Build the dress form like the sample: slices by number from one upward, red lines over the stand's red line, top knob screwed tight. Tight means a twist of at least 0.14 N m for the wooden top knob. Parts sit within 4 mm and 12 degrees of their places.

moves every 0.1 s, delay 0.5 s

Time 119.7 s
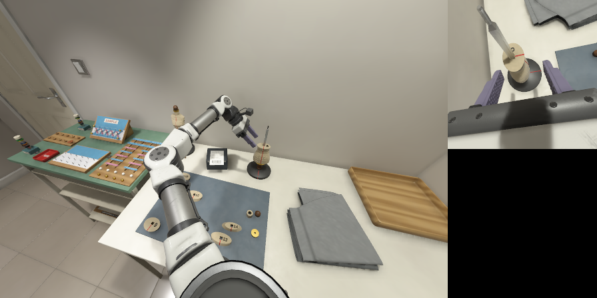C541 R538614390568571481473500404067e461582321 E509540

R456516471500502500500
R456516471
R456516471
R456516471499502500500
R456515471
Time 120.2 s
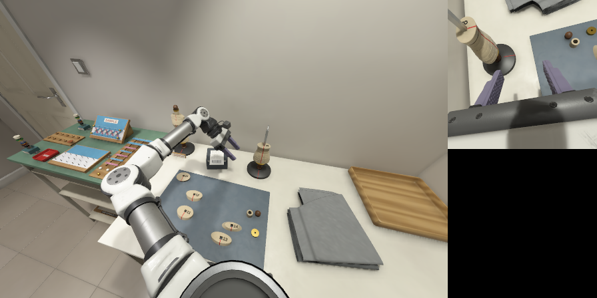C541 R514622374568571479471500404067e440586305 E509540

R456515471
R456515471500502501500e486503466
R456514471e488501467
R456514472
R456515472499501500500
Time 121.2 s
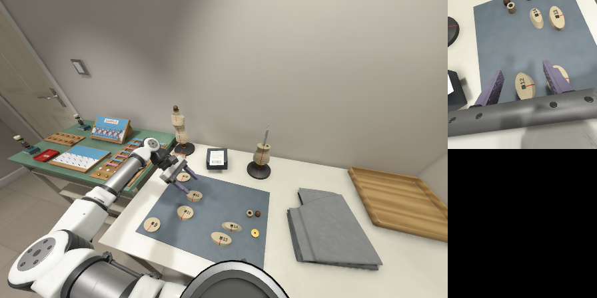C541 R466639342567571477467500406067e419596268 E509540

R457514472e496484486
R463513475500501501500e497485490
R470510480500502501500e499492493
R479507487e500499496
R487505492e500500497
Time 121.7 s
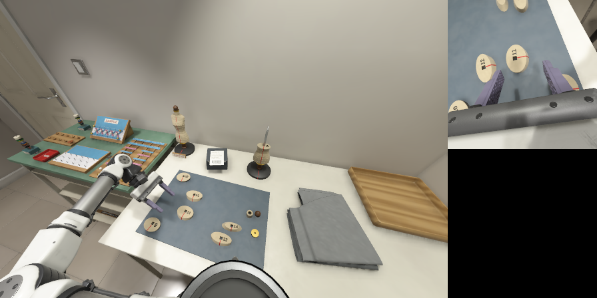C541 R442647326567570475464501407067e417597253 E509540

hold
R499500499
hold
hold
R503504499
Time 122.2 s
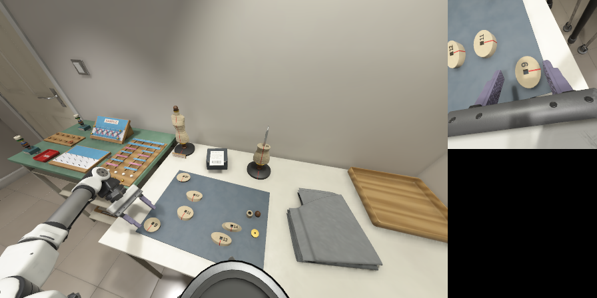C541 R426653315566570474462500407067e416592247 E509540

R506510498
R509519497
R511524496
R508522496
R504515498
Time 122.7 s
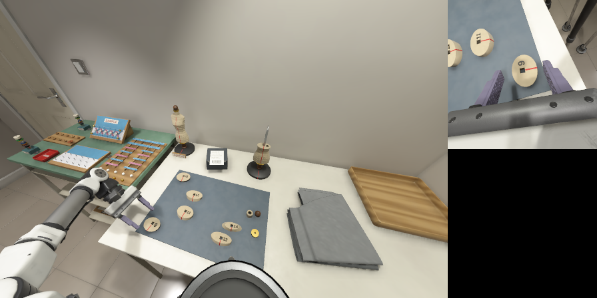C541 R425653314566571473462500407067e416592247 E509540

R501507500
R500502500
hold
hold
R500500500500500500460
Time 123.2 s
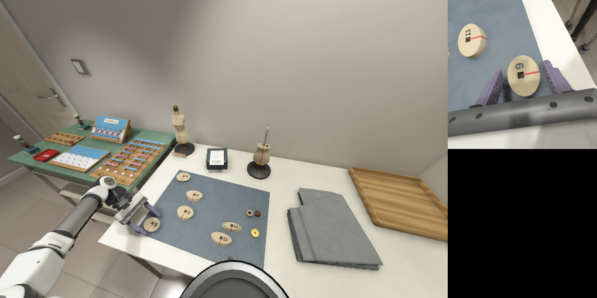C541 R430663312566570473462500407067e416597245 E509540

R500500500500500500460
R500500500500500500460
hold
R500500500500500500460
R500500500500500500490
R500497500500500500490
R500491500500500500490
R502483502
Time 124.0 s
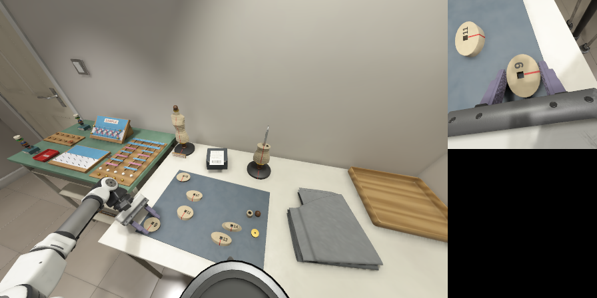C541 R430664312566571473462500407054e416598245 E509540

R507476505
R517474510
R528474517500499500500
R537473523500498500500
R540473525
R540473526500499499500e501488520
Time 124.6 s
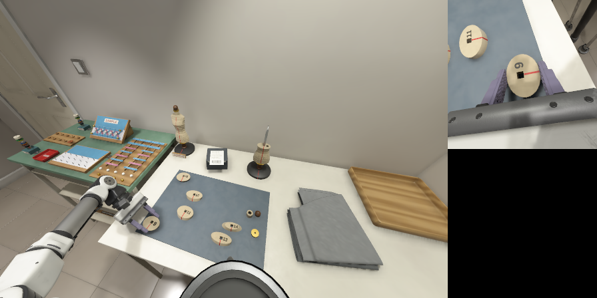C541 R430660313566571473462500407052e416596245 E509540

R539473526500499499500e502488522
R539472525500498499500e502487522
R539472525
R539471525500499500500
R539469525500499500500
